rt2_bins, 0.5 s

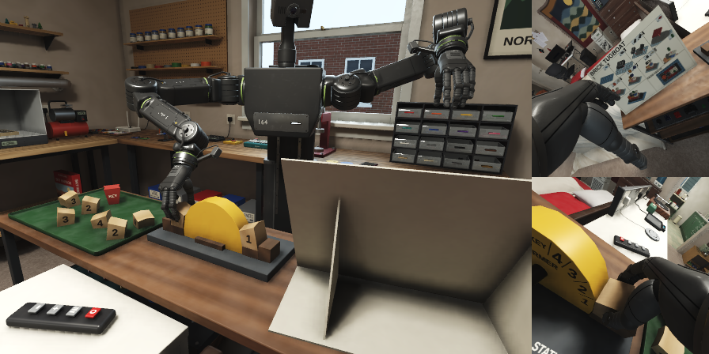R 537 -152 69, 4 18 -98, 97 -24 0, 41, tips 13 12 104, 20 66 105, 5 65 105, -8 35 48, -18 34 44. L 376 428 342, 0 0 -100, -100 0 0, 81, tips 13 10 103, 18 -89 104, 3 -89 105, -11 -90 102, -24 -88 86. Base. Camera 1154 218 353, -93 -24 -27, -25 97 2

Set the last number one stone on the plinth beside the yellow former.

0 129 125 150 129 128 133 98 128 121 128 128 134 128 128 135 128 128 127 128 128 128 128 128 128 128 128 128 128 0 128 128 128 128 128 128 128 128 128 128 128 128 128 128 128 128 128 128
